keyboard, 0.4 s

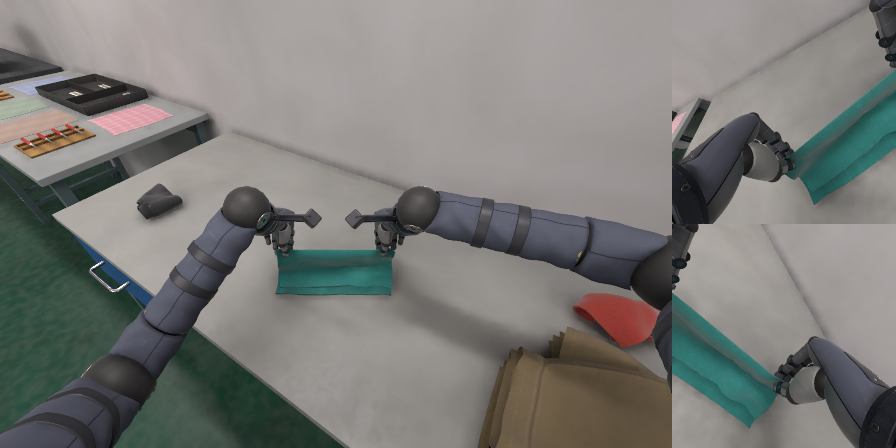R 107 490 463, 0 100 -1, -12 1 99, 2, tips 14 36 125, 21 53 126, 4 52 127, -12 47 121, -27 49 110. L -113 489 463, 1 100 -1, -12 -1 -99, 1, tips 15 -34 126, 21 -51 126, 5 -49 127, -13 -47 122, -28 -49 109. Base. Head 0 42. Camera 1387, 0 67 74, 100 0 0

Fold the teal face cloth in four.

R> f29 w28 x2 L> f30 w28 x1
